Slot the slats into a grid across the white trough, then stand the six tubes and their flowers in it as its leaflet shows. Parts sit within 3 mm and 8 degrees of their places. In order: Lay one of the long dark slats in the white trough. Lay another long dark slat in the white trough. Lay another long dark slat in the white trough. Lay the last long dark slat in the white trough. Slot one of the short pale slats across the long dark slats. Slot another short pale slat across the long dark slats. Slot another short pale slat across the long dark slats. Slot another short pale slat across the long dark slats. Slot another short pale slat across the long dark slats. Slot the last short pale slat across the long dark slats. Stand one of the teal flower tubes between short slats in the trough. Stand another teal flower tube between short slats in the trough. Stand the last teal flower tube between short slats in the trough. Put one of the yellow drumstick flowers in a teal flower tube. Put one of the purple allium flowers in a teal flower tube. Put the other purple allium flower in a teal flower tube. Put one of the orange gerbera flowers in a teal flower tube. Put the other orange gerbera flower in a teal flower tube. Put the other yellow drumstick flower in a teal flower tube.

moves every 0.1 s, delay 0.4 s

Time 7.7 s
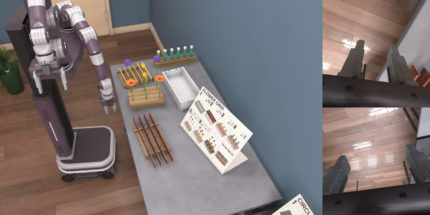C546 R376716487507594466598500521094e359635569 L416834565500600500590500544040e396716594

B540462491
B544459490
B546456490
B546456490
L500499501 B545457490
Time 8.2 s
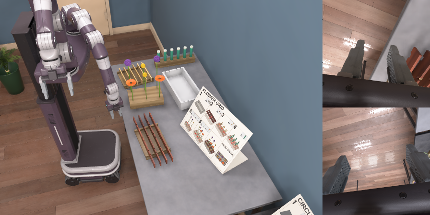C546 R389716474506594466598500519094e376635553 L431834550501600500591500542040e414716577

B543460490
B539463491
B533468493
B526475494
B518483496
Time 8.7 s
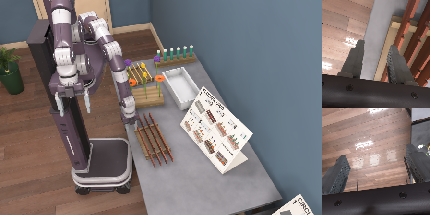C546 R411716449505594466599500515094e400635530 L455834524500600500592500538040e439716552

R496498504 B510491498
hold
hold
hold
hold
